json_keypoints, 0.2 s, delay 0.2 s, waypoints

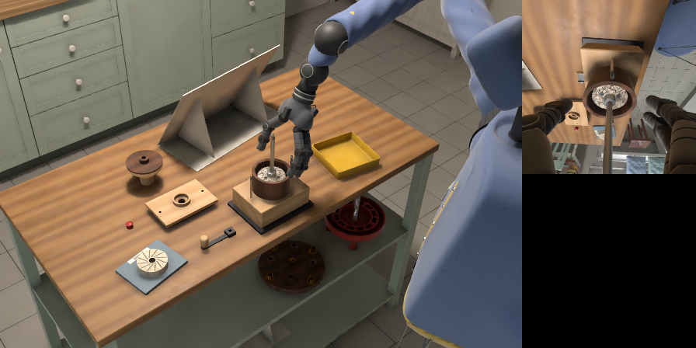R 637 -144 1019, 17 39 -91, -92 38 -1, 122, tips 0 -73 177, 15 72 178, -15 71 178. Camera 23 1093 2122, 36 -67 -64, -87 -49 1
{"arm": {"points": [617.6, -190.2, 1128.0, 703.0, -171.1, 1019.5, 571.9, -116.7, 1018.7], "thumb": [0.0, -73.1, 176.8], "index": [15.2, 71.5, 177.9], "middle": [-15.2, 71.1, 177.6]}}

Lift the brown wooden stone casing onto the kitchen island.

{"arm": {"points": [623.2, -173.0, 1091.5, 705.3, -152.4, 982.9, 580.3, -100.7, 982.3], "thumb": [0.0, -70.1, 176.8], "index": [15.2, 69.6, 177.9], "middle": [-15.2, 67.1, 177.6]}}
